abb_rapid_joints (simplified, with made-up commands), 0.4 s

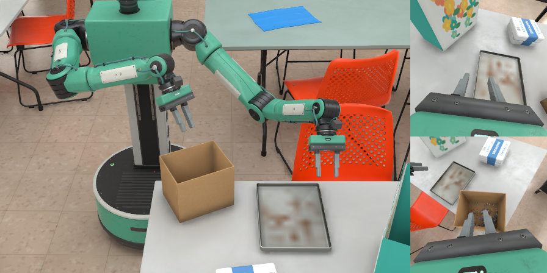R joints 92 -9 -73 71 65 -78 -143, 640 259 289, 43 38 -82, 66 -75 0, 22. L joints 42 42 17 67 -138 81 -28, 705 707 149, 71 0 -70, 0 -100 1, 44. Torso joints 513. Camera 2031 394 1275, -80 -5 -59, -4 100 -3
T_ROB_R: MoveAbsJ [92.4,-9.0,-72.5,70.8,65.0,-78.5,-142.9], v10, fine, tool0;
T_ROB_R: g_MoveTo 21.8;
T_ROB_L: MoveAbsJ [41.9,42.2,17.2,67.0,-137.9,80.6,-27.6], v10, fine, tool0;
T_ROB_L: g_MoveTo 44.5;
Set_torso [513.2];

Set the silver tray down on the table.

Stop;
